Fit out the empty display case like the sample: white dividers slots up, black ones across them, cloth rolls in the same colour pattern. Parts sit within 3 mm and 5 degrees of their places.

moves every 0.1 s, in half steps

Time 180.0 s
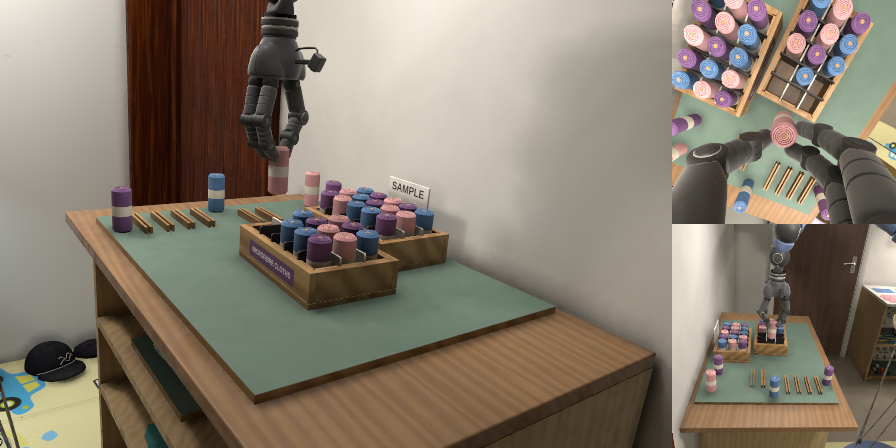C516 R478540491502600498446499416021t500474676i515523678m485512677e481401397

R512482406498482501500e488472408
R510488414497488500500t500508498i500493498m500495498
R508496425497494500500t500507498m500496499
R504512458t500506498i500494498
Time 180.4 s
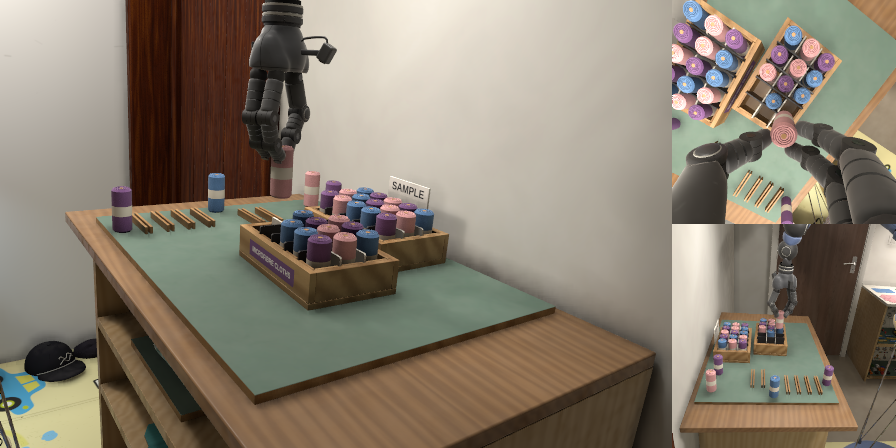C516 R481537471502600498454499411021t500474676i515523678m485512678e479397379

R501524487
R498520501
R497508502
hold
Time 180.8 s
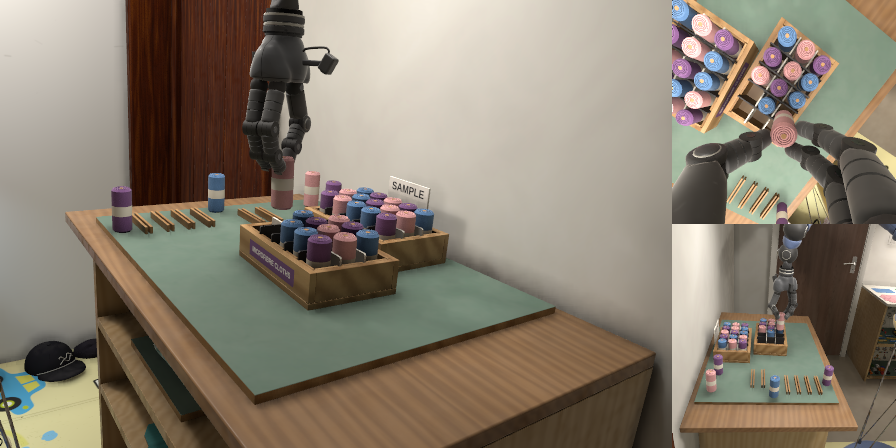C516 R481541469502600497454498411021t500474676i515523678m485512678e480399378

hold
hold
hold
hold
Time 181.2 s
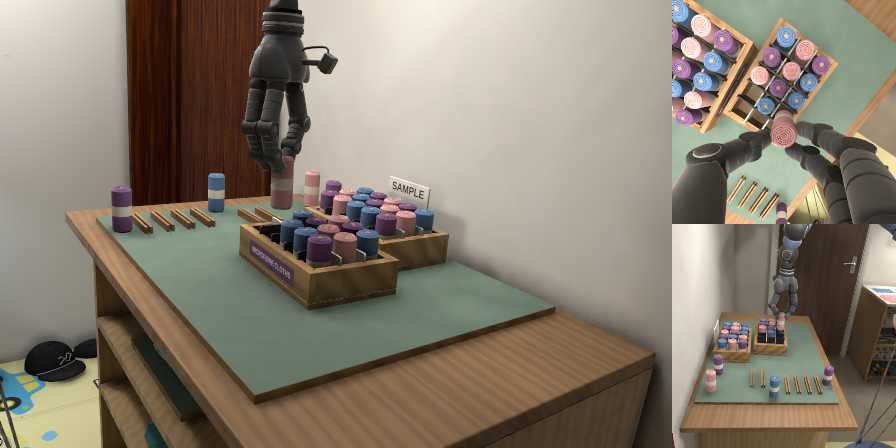C516 R481541469502600497454498411021t500474676i515523678m485512678e480399378

hold
R497500502
R495500503
hold
